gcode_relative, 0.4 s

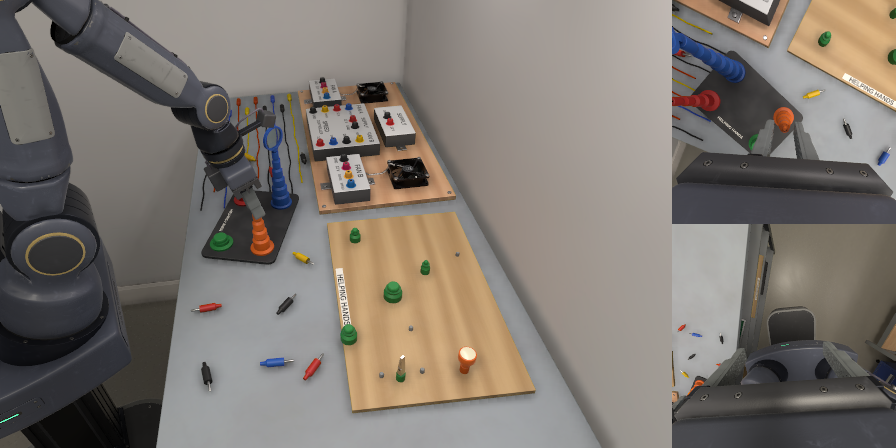R 304 54 324, 0 0 -100, 0 -100 0, 110. L -7 504 114, -1 24 -97, 100 3 0, 28. Base. Camera 711 337 671, -70 32 -64, 44 90 -3

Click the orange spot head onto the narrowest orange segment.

T1 G91 G1 X0.0 Y-0.3 Z0.0
T2 G91 G1 X1.1 Y-0.1 Z1.8 A0.0 B0.0 C0.0 S43.3
